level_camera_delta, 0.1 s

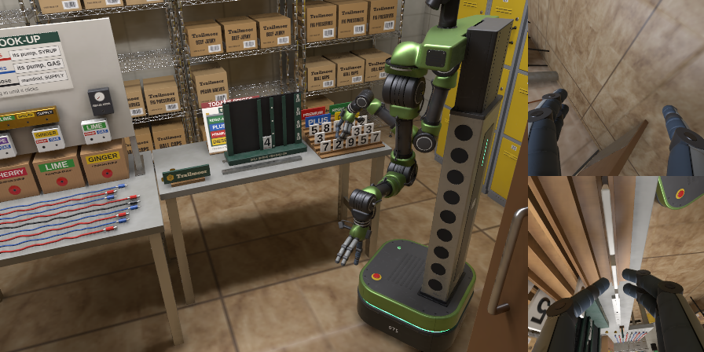R 331 930 2011, -40 90 -18, 31 -5 -95, 17, tips 0 -18 146, 12 17 147, -12 17 147. L 252 1067 1221, -38 81 -45, 52 59 62, 126, tips 0 75 145, 12 -74 147, -12 -74 147. Base. Camera 1760, -3 49 87, 100 6 0

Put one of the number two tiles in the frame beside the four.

R500526500500500500494t500505500i500496500m500495500 L500500500 B500500500
